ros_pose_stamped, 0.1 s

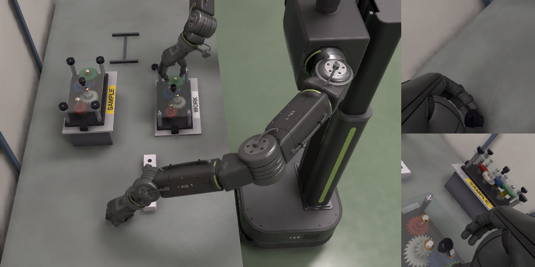R 485 -10 134, -1 0 -100, 97 22 -1, 34, tips 12 16 105, 20 63 106, 5 63 106, -9 34 50, -18 33 46. L 645 418 14, -1 0 -100, -99 -10 1, 22, tips 13 -19 105, 20 -53 106, 6 -54 106, -8 -34 56, -18 -33 50. Base. Camera 457 1000 1173, -3 -60 -80, -100 5 0
right_pose: {position: {x: 0.4853, y: -0.0098, z: 0.1339}, orientation: {x: -0.623, y: -0.782, z: 0.002, w: 0.003}}
right_gripper: {position: 0.0344}
right_thumb: {thumb_x: 0.0119, thumb_y: 0.0156, thumb_z: 0.1048}
right_index: {index_x: 0.0198, index_y: 0.0626, index_z: 0.1057}
right_middle: {middle_x: 0.0046, middle_y: 0.0625, middle_z: 0.1055}
right_ring: {ring_x: -0.0086, ring_y: 0.0342, ring_z: 0.0502}
right_little: {little_x: -0.0185, little_y: 0.0333, little_z: 0.0459}
left_pose: {position: {x: 0.6447, y: 0.4177, z: 0.0143}, orientation: {x: 0.742, y: -0.671, z: -0.001, w: 0.003}}
left_gripper: {position: 0.0216}
left_thumb: {thumb_x: 0.0127, thumb_y: -0.0189, thumb_z: 0.1046}
left_index: {index_x: 0.0202, index_y: -0.0527, index_z: 0.1056}
left_middle: {middle_x: 0.0055, middle_y: -0.0536, middle_z: 0.1057}
left_ring: {ring_x: -0.0085, ring_y: -0.0339, ring_z: 0.0558}
left_little: {little_x: -0.0180, little_y: -0.0329, little_z: 0.0501}
base: {forward: 0.0000, left: 0.0000, turn_left: 0.000}

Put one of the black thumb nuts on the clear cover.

right_pose: {position: {x: 0.4760, y: -0.0714, z: 0.1333}, orientation: {x: -0.627, y: -0.779, z: 0.002, w: 0.003}}
right_gripper: {position: 0.0370}
right_thumb: {thumb_x: 0.0129, thumb_y: 0.0146, thumb_z: 0.1048}
right_index: {index_x: 0.0201, index_y: 0.0639, index_z: 0.1057}
right_middle: {middle_x: 0.0056, middle_y: 0.0641, middle_z: 0.1055}
right_ring: {ring_x: -0.0088, ring_y: 0.0339, ring_z: 0.0538}
right_little: {little_x: -0.0183, little_y: 0.0338, little_z: 0.0463}
left_pose: {position: {x: 0.6381, y: 0.3992, z: 0.0260}, orientation: {x: 0.736, y: -0.677, z: -0.001, w: 0.003}}
left_gripper: {position: 0.0053}
left_thumb: {thumb_x: 0.0137, thumb_y: -0.0329, thumb_z: 0.1016}
left_index: {index_x: 0.0192, index_y: -0.0514, index_z: 0.1046}
left_middle: {middle_x: 0.0055, middle_y: -0.0506, middle_z: 0.1037}
left_ring: {ring_x: -0.0085, ring_y: -0.0339, ring_z: 0.0528}
left_little: {little_x: -0.0170, little_y: -0.0329, little_z: 0.0481}
base: {forward: 0.0000, left: -0.0001, turn_left: 0.000}
